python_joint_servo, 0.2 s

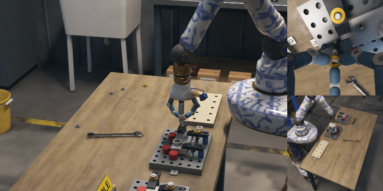R joints -39 27 -3 122 2 32 -3, 367 220 101, -1 -2 -100, 80 60 -2, 17, tips 0 -18 132, 15 8 132, -14 8 132. Torso joints 589. Base. Camera 62 1723 944, 26 -86 -44, -96 -28 -2
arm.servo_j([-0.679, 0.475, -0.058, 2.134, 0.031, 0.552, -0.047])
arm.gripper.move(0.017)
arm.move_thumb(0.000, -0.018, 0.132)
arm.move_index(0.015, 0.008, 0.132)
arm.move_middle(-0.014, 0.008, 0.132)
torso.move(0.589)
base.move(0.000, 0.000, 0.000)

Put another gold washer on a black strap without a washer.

arm.servo_j([-0.670, 0.506, -0.053, 2.129, 0.034, 0.533, -0.054])
arm.gripper.move(0.003)
arm.move_thumb(0.000, -0.015, 0.131)
arm.move_index(0.011, 0.004, 0.130)
arm.move_middle(-0.010, 0.006, 0.129)
